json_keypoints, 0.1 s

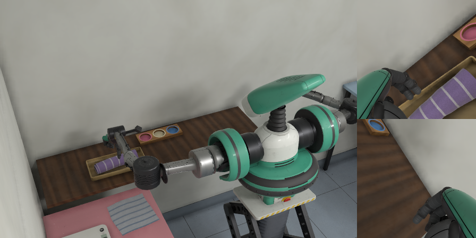R 486 -229 139, 1 0 -100, 86 52 1, 18, tips 15 24 125, 15 70 126, 7 43 74, -10 40 66, -21 39 60. L 494 520 123, 1 1 -100, -100 2 -1, 62, tips 15 -8 124, 24 -85 125, 6 -85 125, -10 -40 66, -21 -39 59. Base. Camera -933 825 1403, 73 -32 -61, -39 -92 0
{"right": {"points": [485.5, -229.5, 259.3, 470.1, -239.0, 139.1, 502.6, -219.5, 139.4], "thumb": [14.8, 23.7, 124.8], "index": [15.2, 69.9, 125.5], "middle": [6.6, 43.3, 73.7], "ring": [-9.9, 40.5, 66.1], "little": [-21.5, 38.8, 59.8]}, "left": {"points": [493.7, 518.9, 243.0, 453.3, 520.6, 122.7, 535.6, 519.3, 123.2], "thumb": [14.6, -8.0, 124.2], "index": [24.0, -85.4, 125.2], "middle": [5.9, -85.3, 125.3], "ring": [-9.8, -40.4, 66.4], "little": [-21.3, -38.9, 59.5]}, "base": [0.0, 0.0, 0.000]}

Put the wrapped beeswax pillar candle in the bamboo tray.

{"right": {"points": [485.5, -229.5, 259.2, 470.1, -239.0, 139.1, 502.5, -219.6, 139.4], "thumb": [15.1, 24.2, 124.2], "index": [15.0, 70.1, 125.8], "middle": [6.5, 43.1, 73.9], "ring": [-9.9, 40.5, 66.3], "little": [-20.9, 38.9, 59.2]}, "left": {"points": [476.1, 518.7, 264.6, 435.1, 519.8, 144.6, 517.5, 518.4, 144.7], "thumb": [14.6, -8.1, 124.2], "index": [23.2, -85.7, 125.3], "middle": [5.9, -85.5, 125.4], "ring": [-9.8, -40.7, 66.4], "little": [-20.8, -39.1, 58.6]}, "base": [0.1, 0.2, 0.000]}
